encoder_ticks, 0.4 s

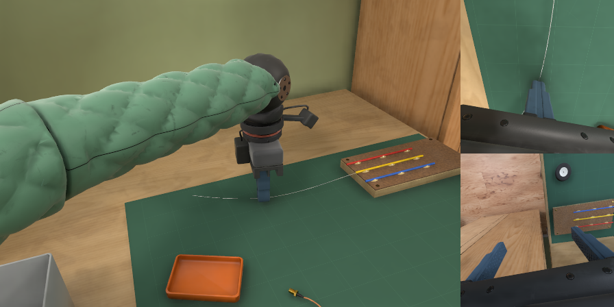R joints 116 62 -102 100 -76 99 -141, 752 -425 1017, 0 0 -100, 0 100 0, 110. L joints 96 26 -101 87 96 -82 134, 855 30 795, 0 0 -100, -96 29 0, 0. Torso joints 478. Camera 380 264 1202, 80 -30 -52, -38 -92 -6
3368,2749,891,3189,1181,3170,439,110,3142,2342,903,3042,3136,1114,3573,0,478

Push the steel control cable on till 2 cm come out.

3368,2748,891,3189,1181,3170,439,110,3151,2300,906,3042,3146,1111,3663,0,478
